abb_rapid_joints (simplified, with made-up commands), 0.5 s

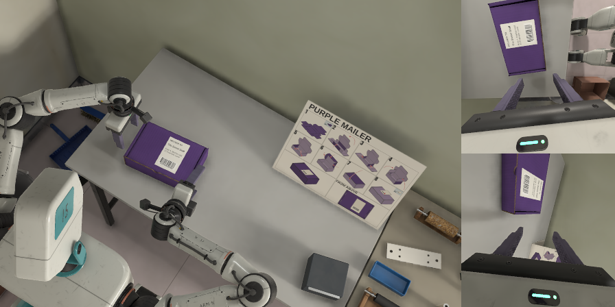R joints 126 48 -108 141 57 -77 5, 476 -148 183, 81 7 -58, 57 5 82, 80. L joints 113 23 -90 77 -71 104 -29, 497 116 192, 0 0 -100, -100 -8 0, 80. Torso joints 215. Base. Camera -60 -405 1686, 40 13 -91, 49 -87 9
T_ROB_R: MoveAbsJ [126.3,48.3,-108.0,141.3,56.7,-76.9,4.7], v10, fine, tool0;
T_ROB_R: g_MoveTo 80.3;
T_ROB_L: MoveAbsJ [113.0,23.2,-89.7,76.9,-71.1,103.8,-29.2], v10, fine, tool0;
T_ROB_L: g_MoveTo 79.6;
Set_torso [214.8];
Set_base [0.0,0.0,0.0];

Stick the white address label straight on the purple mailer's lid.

Stop;
